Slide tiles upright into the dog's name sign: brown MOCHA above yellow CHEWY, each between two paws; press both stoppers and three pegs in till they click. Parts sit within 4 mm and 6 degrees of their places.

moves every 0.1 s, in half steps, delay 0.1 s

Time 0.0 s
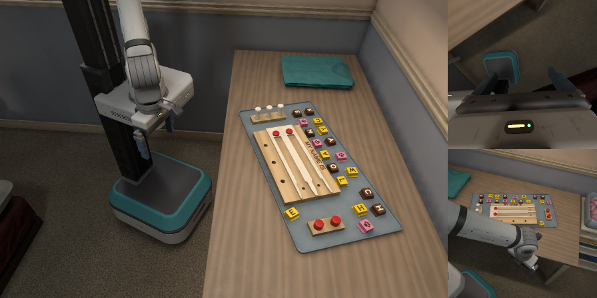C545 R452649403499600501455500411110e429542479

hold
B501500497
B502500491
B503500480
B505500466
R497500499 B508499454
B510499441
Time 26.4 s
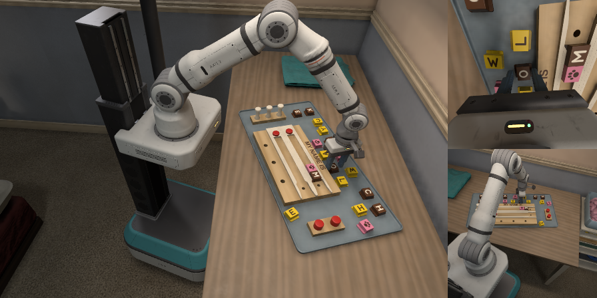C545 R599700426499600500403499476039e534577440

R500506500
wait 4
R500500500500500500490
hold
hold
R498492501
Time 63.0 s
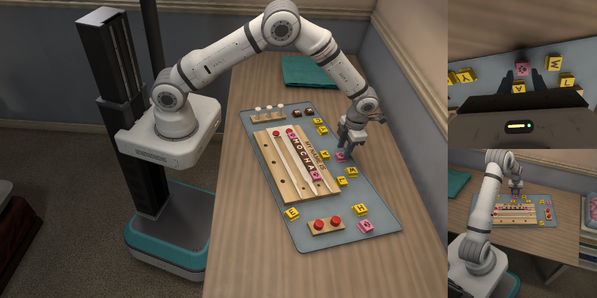C545 R609695440499600500515501401039e537580447

R497530499
R500518500500500500480
R500508500
R500504500
hold
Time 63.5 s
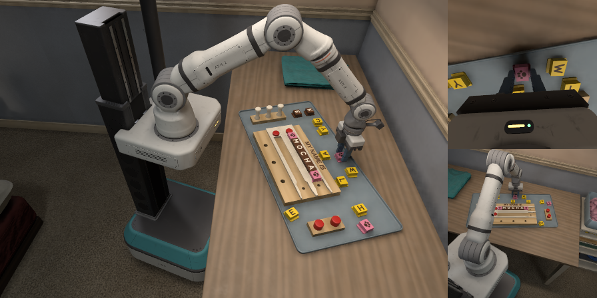C545 R609701440499600500515500401029e539582447

hold
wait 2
R496492495500506500500
R487478486500512500500
R471452462500530500500
R452430438500550500500
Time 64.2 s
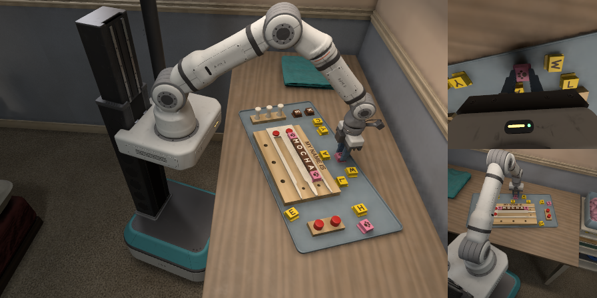C545 R608699438499600500509500400027e538581447

R432430411500572500500
R419446395500584500500
R413472387499590503500
R412490385499592503500
R412502385500594500500
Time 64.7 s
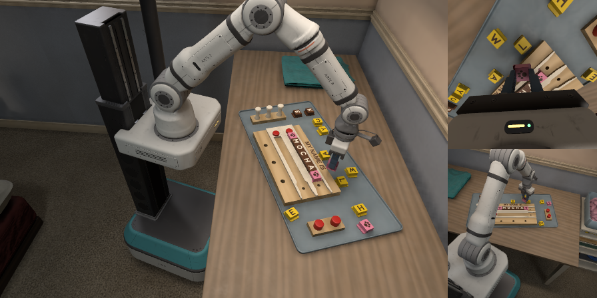C545 R589686414500600500445500416027e524567436

R414508389500590500500
R426518401500580500500
R441530421498564501500
R461530449498542501500
R478520473498522501500
